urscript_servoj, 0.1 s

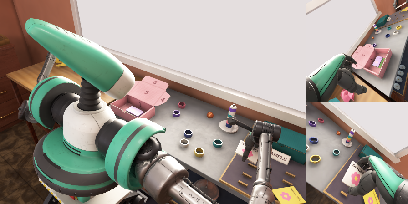R joints 107 104 -90 119 91 -58 10, 444 -409 954, -1 9 -100, 99 13 0, 76, tips 15 2 124, 21 93 125, 4 93 125, -12 92 121, -27 88 110. L joints 0 53 55 121 97 -94 -23, 380 402 1043, 22 -15 -96, -79 56 -26, 55, tips 15 1 125, 15 -94 126, 6 -44 75, -10 -40 66, -22 -39 59. Torso joints 202. Base. Camera -261 -506 1590, 65 52 -56, 62 -78 0
servoj([1.8609, 1.8066, -1.5777, 2.0708, 1.5870, -1.0186, 0.1682]) # right
rq_move(54) # right
set_thumb([0.015, 0.002, 0.124]) # right
set_index([0.021, 0.093, 0.125]) # right
set_middle([0.004, 0.093, 0.125]) # right
set_ring([-0.012, 0.092, 0.121]) # right
set_little([-0.027, 0.088, 0.110]) # right
servoj([-0.0080, 0.9168, 0.9682, 2.1135, 1.6922, -1.6373, -0.3989]) # left
rq_move(109) # left
set_thumb([0.015, 0.001, 0.125]) # left
set_index([0.015, -0.094, 0.126]) # left
set_middle([0.006, -0.044, 0.075]) # left
set_ring([-0.010, -0.040, 0.066]) # left
set_little([-0.022, -0.039, 0.059]) # left
set_torso([0.202])
set_base([0.000, 0.000, 0.0000])

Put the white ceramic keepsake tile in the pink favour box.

servoj([1.8824, 1.7126, -1.4958, 2.1191, 1.6370, -1.1061, 0.1916]) # right
rq_move(94) # right
set_thumb([0.015, 0.015, 0.125]) # right
set_index([0.021, 0.088, 0.126]) # right
set_middle([0.004, 0.089, 0.125]) # right
set_ring([-0.012, 0.089, 0.121]) # right
set_little([-0.028, 0.090, 0.109]) # right
set_thumb([0.015, 0.000, 0.125]) # left
set_index([0.015, -0.094, 0.125]) # left
set_base([0.000, 0.000, -0.0002])
